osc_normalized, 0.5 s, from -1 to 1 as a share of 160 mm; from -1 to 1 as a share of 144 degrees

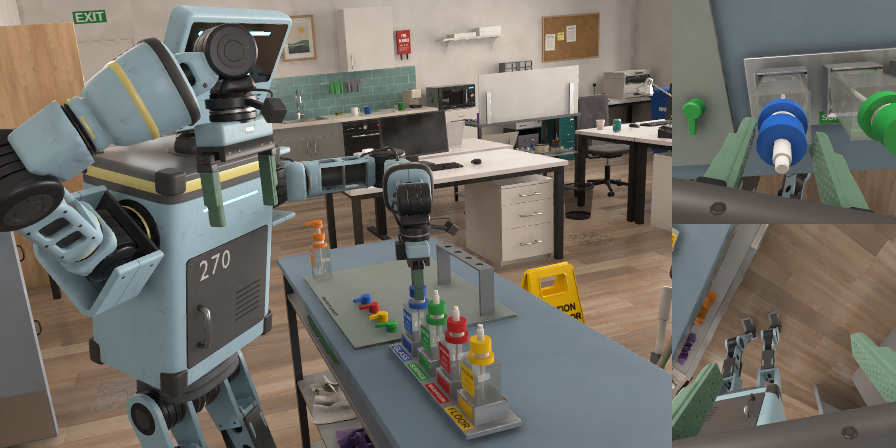R 361 -269 1335, 0 0 -100, 0 -100 0, 110. L 390 266 1013, 0 0 -100, 47 -88 0, 47. Base. Camera 886 -922 1515, -49 84 -25, 87 48 -9

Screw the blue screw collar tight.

[0.000, 0.000, 0.000, 0.000, 0.000, 0.000, -1.00, 0.000, 0.000, 0.000, 0.003, 0.004, 0.430, 0.14, 0.000, 0.000, 0.000]
